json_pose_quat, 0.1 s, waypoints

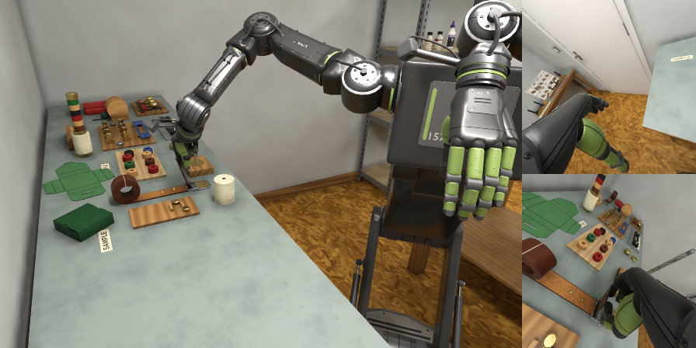R 98 -686 931, 0 1 -100, -71 -71 0, 2, tips 18 34 105, 18 59 106, 6 43 73, -10 40 65, -21 39 59. L 421 -65 1150, 0 0 -100, -100 0 0, 96, tips 15 12 123, 21 -106 124, 4 -106 125, -13 -107 122, -28 -104 102. Base. Camera 941 -174 1400, -85 -28 -45, -32 95 1
{"right": {"position": [0.098, -0.686, 0.931], "rotation": [0.002, -0.924, 0.381, 0.003], "gripper": 0.002, "thumb": [0.018, 0.034, 0.105], "index": [0.018, 0.059, 0.106], "middle": [0.006, 0.043, 0.073], "ring": [-0.010, 0.040, 0.065], "little": [-0.021, 0.039, 0.059]}, "left": {"position": [0.421, -0.065, 1.150], "rotation": [0.000, 0.707, -0.707, -0.001], "gripper": 0.096, "thumb": [0.015, 0.012, 0.123], "index": [0.021, -0.106, 0.124], "middle": [0.004, -0.106, 0.125], "ring": [-0.013, -0.107, 0.122], "little": [-0.028, -0.104, 0.102]}, "base": [0.000, 0.000, 0.000]}

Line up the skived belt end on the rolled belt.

{"right": {"position": [0.116, -0.703, 0.917], "rotation": [0.004, -0.923, 0.384, -0.014], "gripper": 0.007, "thumb": [0.017, 0.032, 0.107], "index": [0.018, 0.063, 0.108], "middle": [0.006, 0.043, 0.074], "ring": [-0.010, 0.040, 0.066], "little": [-0.021, 0.039, 0.060]}, "base": [0.000, 0.000, 0.001]}
